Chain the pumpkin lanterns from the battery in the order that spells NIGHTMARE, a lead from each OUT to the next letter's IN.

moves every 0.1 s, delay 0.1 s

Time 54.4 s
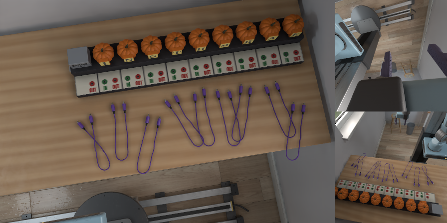C581 R522732189501600500599499517072e446654180

hold
B500505500
B500518500
B500533500
B501545500
B501548501
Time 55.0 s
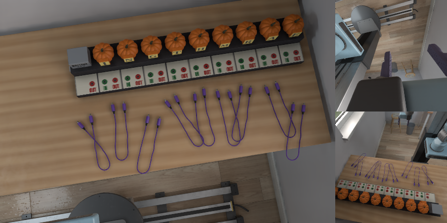C581 R513732188501600500599499517072e439654179

B500544501
B500532500
B500515500
hold
hold
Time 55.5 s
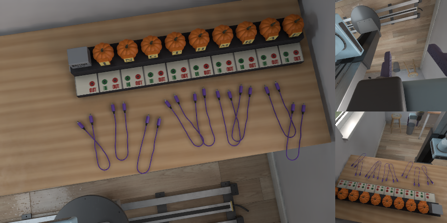C581 R496732185501600500598499517072e419654176

hold
hold
hold
R499501501500501501500
R498502503500502502500
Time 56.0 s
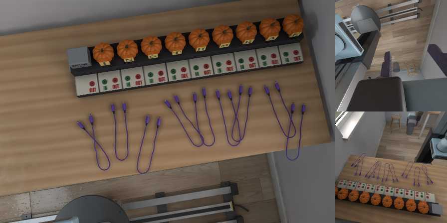C581 R497732185501600500599499517072e420654176

R494504508499506505500
R489507515497510508500
R483512524495516513500
R476517533493523519500
R471521541491529523500
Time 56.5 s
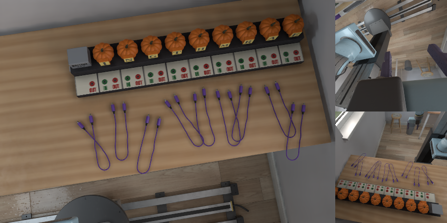C581 R490736194484599497599516496072e423656180

R467523547488533525500
R465525551486537526500
R464526554484539525500
R465526554483540522500
R465527554483541520491
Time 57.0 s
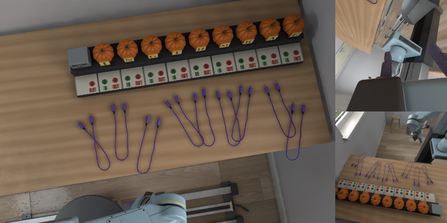C581 R472750220440580500559544433072e434666200

R465528554483542518500e497521540
R466528553483542515484e487519541
R465529554483544513500e477518541
R467529553485545511492e467517541
R470527549488544508500
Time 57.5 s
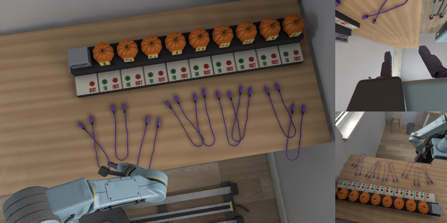C581 R453765249431565532478523405053e430676221

R472525545489542506491
R474525541491541505500
R476526538493541504491
R481526531495536503500e441529530
R485528524497530503491
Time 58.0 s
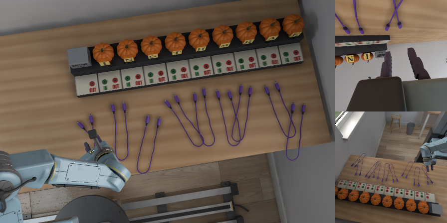C581 R439779272461567564416503445032e404686240

R491527516499522501500
R495523508500515500496
R498517503500508500500
R500512501500503500500
R501506500
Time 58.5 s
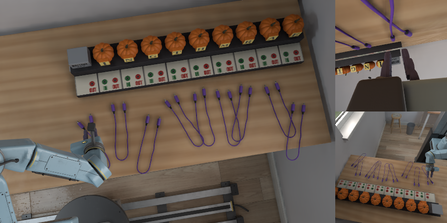C581 R435790278479567571404500472021e386700250

R500502500
hold
hold
R499501502500501500500
R499502505
R498506510500502500500
